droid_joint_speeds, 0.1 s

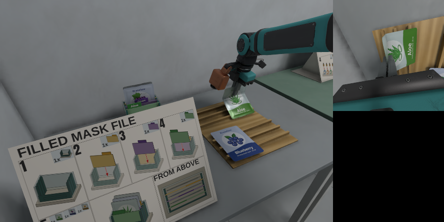R joints -7 3 106 3 60 -104, 713 84 91, 18 6 -98, -93 -32 -19, 2. Camera -15 463 527, 82 -8 -56, -13 -99 -5

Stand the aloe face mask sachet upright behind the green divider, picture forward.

[0.03, -0.30, -0.04, 0.10, -0.01, -0.06, 0.95]
